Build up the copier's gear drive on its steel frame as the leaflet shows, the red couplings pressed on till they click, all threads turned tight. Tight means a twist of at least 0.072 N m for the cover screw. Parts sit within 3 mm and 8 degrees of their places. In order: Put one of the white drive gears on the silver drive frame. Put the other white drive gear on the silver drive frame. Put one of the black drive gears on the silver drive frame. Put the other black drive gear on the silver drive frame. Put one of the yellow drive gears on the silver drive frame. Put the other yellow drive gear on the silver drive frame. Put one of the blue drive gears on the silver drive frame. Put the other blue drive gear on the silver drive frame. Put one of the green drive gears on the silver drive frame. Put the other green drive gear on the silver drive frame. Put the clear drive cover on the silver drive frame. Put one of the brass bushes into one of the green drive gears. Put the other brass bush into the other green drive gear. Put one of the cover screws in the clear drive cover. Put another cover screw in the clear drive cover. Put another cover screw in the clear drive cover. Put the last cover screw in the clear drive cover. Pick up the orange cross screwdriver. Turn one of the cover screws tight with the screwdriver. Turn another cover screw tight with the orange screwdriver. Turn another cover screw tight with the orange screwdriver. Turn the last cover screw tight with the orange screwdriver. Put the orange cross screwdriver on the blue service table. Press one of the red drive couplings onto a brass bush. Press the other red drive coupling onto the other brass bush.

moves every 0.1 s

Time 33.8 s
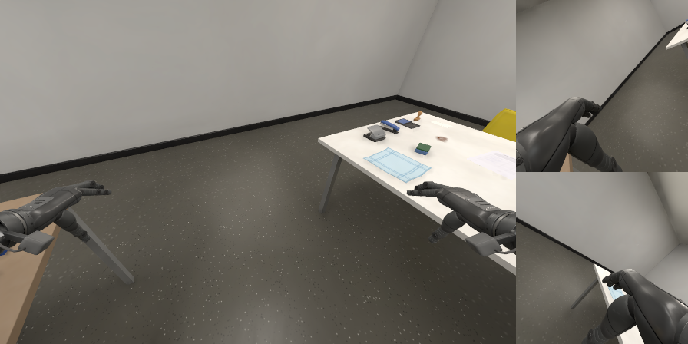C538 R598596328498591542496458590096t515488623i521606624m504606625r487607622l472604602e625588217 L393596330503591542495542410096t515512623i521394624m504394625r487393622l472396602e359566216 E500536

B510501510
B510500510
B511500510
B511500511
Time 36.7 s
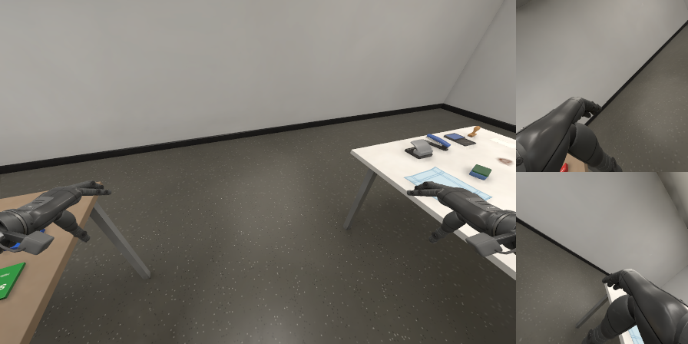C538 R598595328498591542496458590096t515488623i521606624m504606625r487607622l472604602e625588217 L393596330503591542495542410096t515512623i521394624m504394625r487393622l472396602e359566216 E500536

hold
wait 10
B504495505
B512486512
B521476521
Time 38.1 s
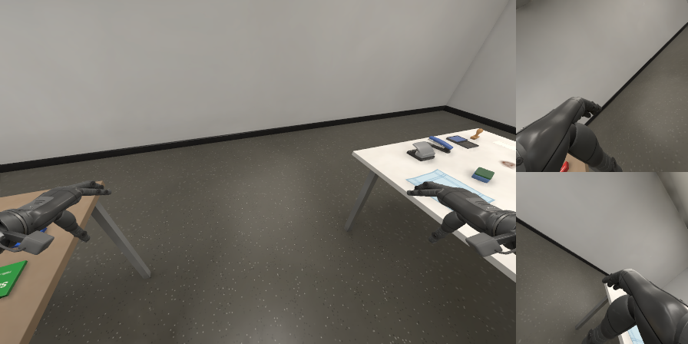C538 R598595329499590543496457590096t515488623i521606624m504606625r487607622l472604602e627588218 L394596331503590542495543410096t515512623i521394624m504394625r487393622l472396602e361567218 E500536

B529468529
B536462535
B540457539
B542454541
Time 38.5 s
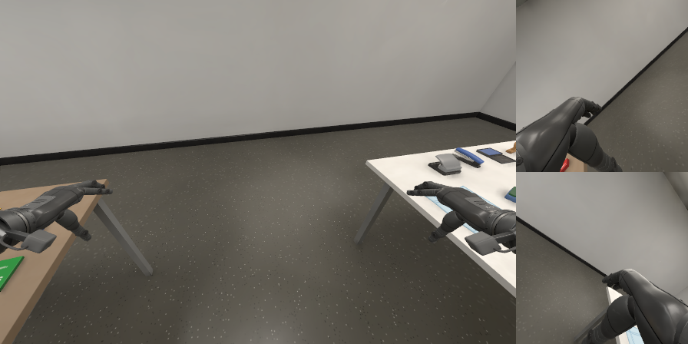C538 R598596329498591542496458591096t515488623i521606624m504606625r487607622l472604602e625588217 L393596331503591542494542409096t515512623i521394624m504394625r487393622l472396602e359566217 E500536

B542454542
B541456541
B537460537
B532466531
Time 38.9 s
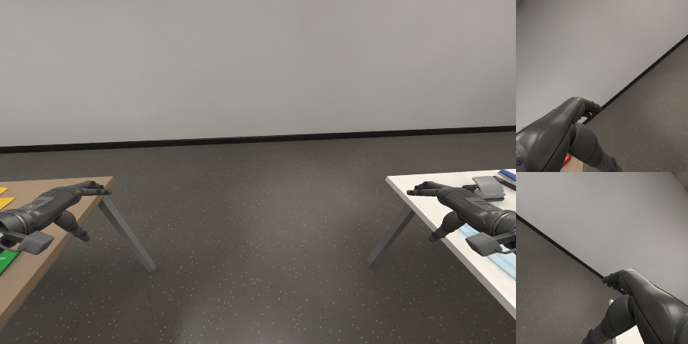C538 R598596328498591542496458590096t515488623i521606624m504606625r487607622l472604602e624588216 L393596330502591542495542409096t515512623i521394624m504394625r487393622l472396602e358566216 E500536

B525474524
B516482516
B506492507
hold
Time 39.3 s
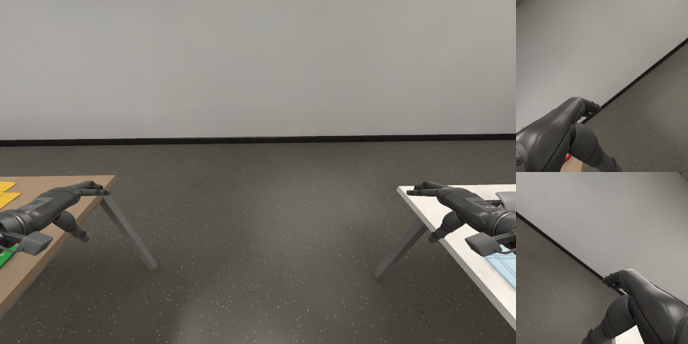C538 R597596328498591542496458591096t515488623i521606624m504606625r487607622l472604602e623588215 L392596330502591542495542409096t515512623i521394624m504394625r487393622l472396602e358566214 E500536

hold
hold
hold
hold
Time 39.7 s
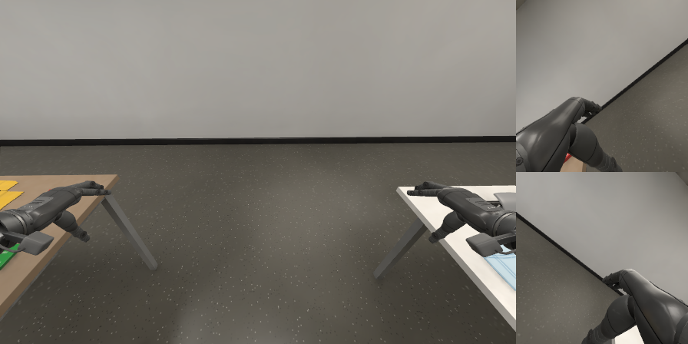C538 R598595328498590543496457590096t515488623i521606624m504606625r487607622l472604602e625588217 L393596330503591542495542410096t515512623i521394624m504394625r487393622l472396602e359567217 E500536

hold
hold
hold
hold
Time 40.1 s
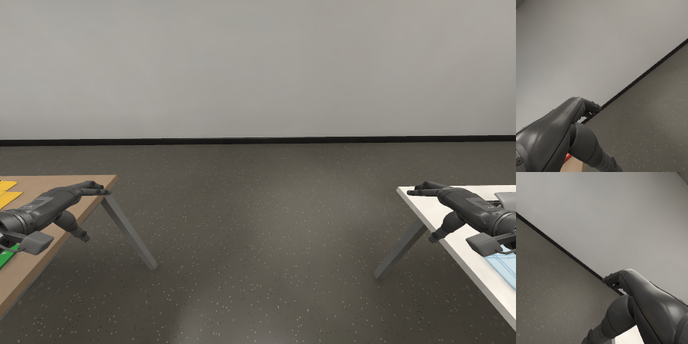C538 R598595328498591542496457590096t515488623i521606624m504606625r487607622l472604602e625588216 L393596330503591542495542410096t515512623i521394624m504394625r487393622l472396602e359567216 E500536

hold
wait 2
L500499501500500501500
L500498502500501502500
L500497502500501502500e499495501
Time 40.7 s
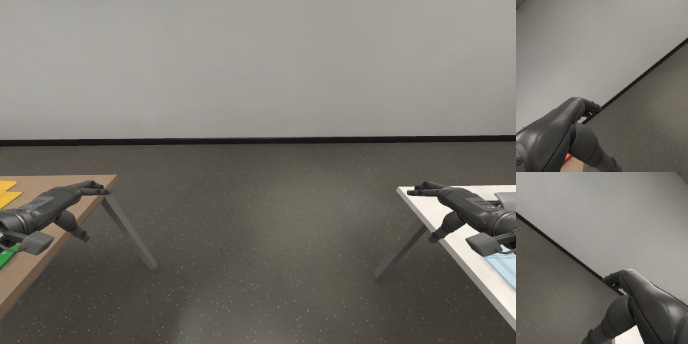C538 R598595328498591542496458590096t515488623i521606624m504606625r487607622l472604602e625588217 L393595330502591542494542410096t515512623i521394624m504394625r487393622l472396602e359566216 E500536

L501496503499501503500e498491504
L502495503499501504500e498491505
L502494504499502504500e498491507
L502494504500502504500e498491506
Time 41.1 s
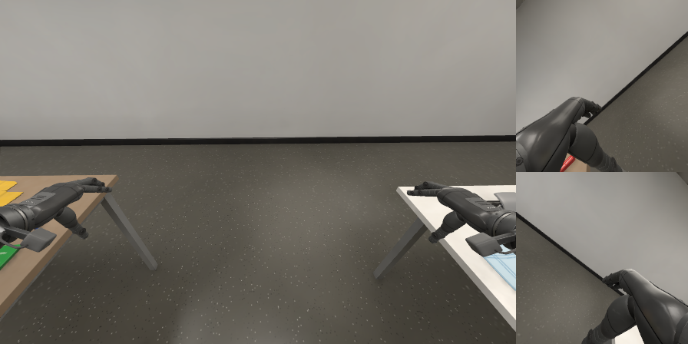C538 R598596328498591542496458590096t515488623i521606624m504606625r487607622l472604602e625588216 L393594331498591541490541409096t515512623i521394624m504394625r487393622l472396602e358563218 E500536

L504494505500503505500e497491507
L506494506500504505500e498490509
Re500497498 L508493507499504505500e498489511
L510494508499504505500e499490512
